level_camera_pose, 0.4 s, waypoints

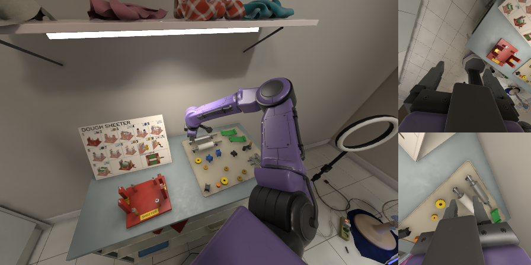R -39 548 580, -6 93 37, 12 -36 93, 39. L -559 243 83, 0 100 0, 74 0 67, 94. Base. Head -42 42. Camera 717, 0 67 74, 100 0 0
R490637395494593537512464593039 L360561271500600500574500567094 B500500500 E500500

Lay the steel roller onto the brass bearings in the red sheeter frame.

R504645419484588546473452583063
